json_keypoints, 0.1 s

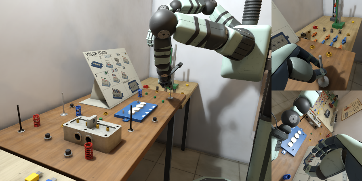R 471 89 302, 0 1 -100, 0 100 1, 30, tips 13 18 104, 18 61 105, 3 61 105, -10 62 102. L 377 60 77, -32 -59 -74, -88 47 1, 0, tips 13 -32 104, 14 -47 105, 5 -37 60, -8 -34 53. Base. Camera -26 1038 350, 52 -81 -27, -84 -55 3
{"right": {"points": [470.8, 88.4, 421.5, 471.0, 64.3, 301.4, 470.9, 114.0, 301.7], "thumb": [12.9, 18.4, 103.8], "index": [17.7, 60.7, 105.2], "middle": [3.4, 60.7, 104.9], "ring": [-10.4, 61.6, 102.3]}, "left": {"points": [415.5, 130.6, 166.1, 368.4, 64.9, 76.9, 386.1, 55.5, 76.7], "thumb": [12.7, -31.7, 104.3], "index": [13.6, -46.7, 105.0], "middle": [5.2, -37.0, 59.6], "ring": [-8.4, -33.9, 53.1]}, "base": [0.0, 0.0, 0.000]}

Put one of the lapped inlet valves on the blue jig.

{"right": {"points": [470.5, 88.6, 421.6, 470.7, 64.5, 301.5, 470.6, 114.3, 301.8], "thumb": [13.0, 18.1, 103.9], "index": [17.6, 60.9, 105.2], "middle": [3.4, 60.9, 104.9], "ring": [-10.5, 61.3, 102.3]}, "left": {"points": [424.9, 161.5, 179.6, 376.0, 97.0, 90.4, 393.6, 87.7, 89.7], "thumb": [12.9, -33.8, 103.6], "index": [13.8, -44.4, 104.5], "middle": [5.2, -36.9, 59.4], "ring": [-8.4, -34.0, 53.0]}}
